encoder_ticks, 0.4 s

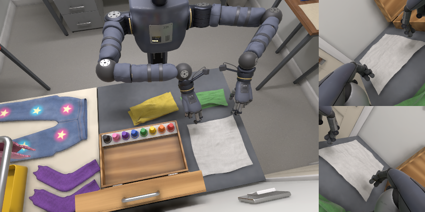R joints 99 10 -92 94 58 -76 75, 560 91 83, 10 2 -100, 96 25 10, 67, tips 15 6 124, 24 88 126, 7 88 125, -10 41 66, -21 39 60. L joints 110 71 -105 116 70 -57 43, 545 293 82, 10 -1 -100, -98 17 -10, 67, tips 15 -6 124, 24 -87 126, 6 -88 125, -10 -41 66, -22 -39 59. Torso joints 517. Base. Camera 855 -103 863, -41 5 -91, 14 99 -1
3174,2159,1004,3122,2705,1186,2907,67,15,6,124,24,88,126,7,88,125,-10,41,66,-21,39,60,3305,2853,854,3367,2849,1397,2535,67,15,-6,124,24,-87,126,6,-88,125,-10,-41,66,-22,-39,59,517,0,0,2048

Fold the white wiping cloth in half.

3164,2126,1005,2963,2748,1241,2792,67,15,6,124,24,88,126,7,88,125,-10,41,66,-21,39,60,3281,2758,860,3214,2910,1414,2463,67,15,-6,124,24,-88,126,6,-88,125,-10,-41,66,-21,-39,59,518,0,0,2048
